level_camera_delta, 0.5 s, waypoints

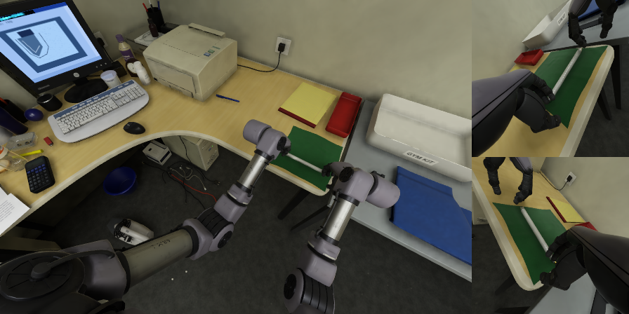R 357 629 281, 0 100 6, 2 -6 100, 33, tips 15 23 124, 23 70 125, 5 70 125, -13 70 122, -33 71 110. L 178 628 396, 5 100 2, -90 5 -43, 32, tips 15 -23 124, 23 -70 125, 5 -70 125, -13 -71 122, -33 -71 109. Base. Camera 676, 0 85 52, 100 0 0

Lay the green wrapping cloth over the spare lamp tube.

R497533501493500500499t500500500i500500500m500500500r500500500l500500500 L503532497497500506501t500500500i500500500m500500500r500501500l500500500 B500500500
